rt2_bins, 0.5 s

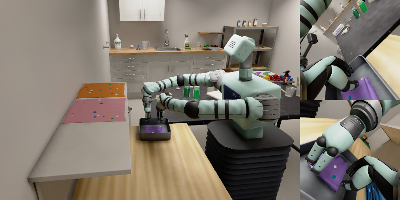R 545 -242 859, 1 3 -100, 18 98 3, 22, tips 13 22 105, 18 56 105, 3 56 105. L 461 -238 856, 0 4 -100, -6 100 4, 21, tips 13 -22 104, 18 -56 105, 4 -56 105. Base. Camera 673 964 1504, -11 -92 -38, -99 11 0

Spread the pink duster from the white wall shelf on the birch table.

0 130 144 170 122 129 131 186 128 128 128 128 128 128 128 128 128 131 143 170 123 128 131 187 128 128 128 128 128 128 128 128 128 128 128 128
